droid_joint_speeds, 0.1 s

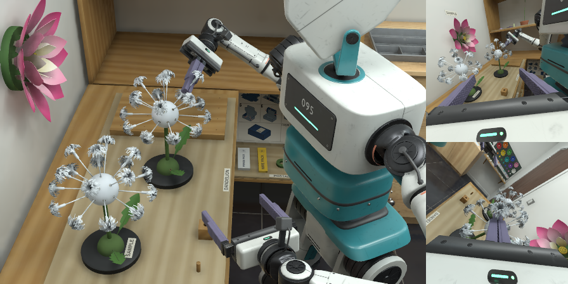R joints -35 33 73 108 -55 98 -109, 269 -433 1060, 63 72 -29, 66 -31 68, 1. L joints 50 72 -66 119 156 -45 90, 360 79 1064, -1 -98 -17, -100 1 0, 128. Torso joints 391. Base. Camera 781 881 1924, -33 -73 -60, -91 41 1

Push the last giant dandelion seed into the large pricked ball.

[0.03, 0.01, -0.07, -0.05, -0.04, -0.02, -0.04, 1.00, 0.00, 0.00, 0.00, 0.00, 0.00, 0.00, 0.01, 0.00, 0.000, 0.000, 0.000, 0.00]
